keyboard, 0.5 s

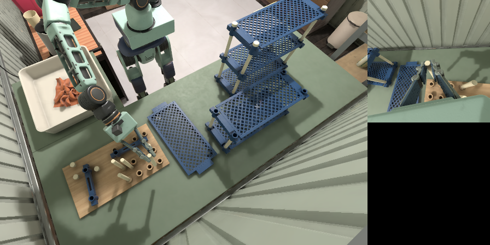R -126 689 174, 58 65 -50, -66 0 -75, 15. Base. Camera 1738, 1 91 41, 100 -1 0

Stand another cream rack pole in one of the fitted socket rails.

> d105 r46 w34 q3 x15
